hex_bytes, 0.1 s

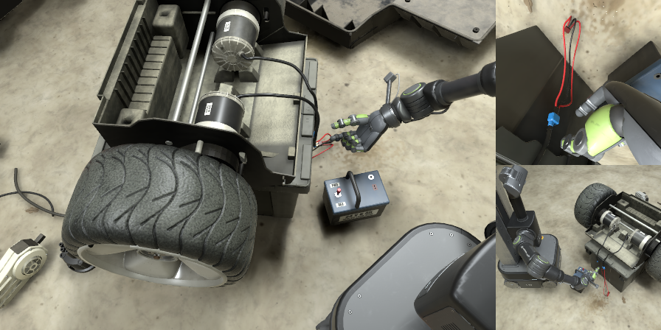R 145 886 560, -100 -4 -7, -3 99 -15, 23, tips 16 23 114, 18 75 113, 7 49 70, -12 46 63, -26 44 58. Camera 1119, -9 88 47, 99 10 0

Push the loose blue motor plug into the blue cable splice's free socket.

8047FE7FC7C07E7726B9C800800800800800800800800800800800800800800800
